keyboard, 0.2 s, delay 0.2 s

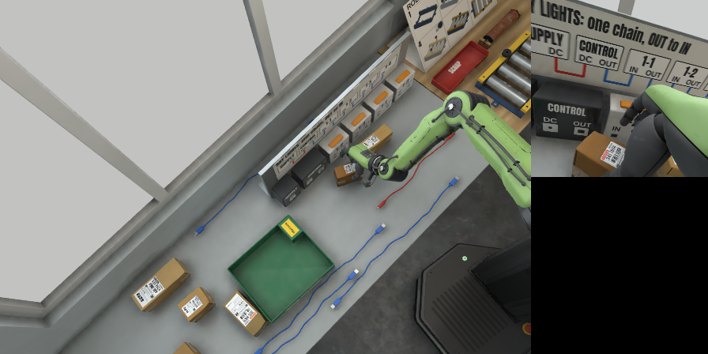R 57 1505 565, -35 94 -3, -42 -14 90, 49, tips 15 3 125, 15 91 125, 6 43 74, -10 40 66. Base. Camera 1621, -14 93 33, 99 15 0

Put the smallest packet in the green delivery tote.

> d1 f8 w1 k3 e3 j1
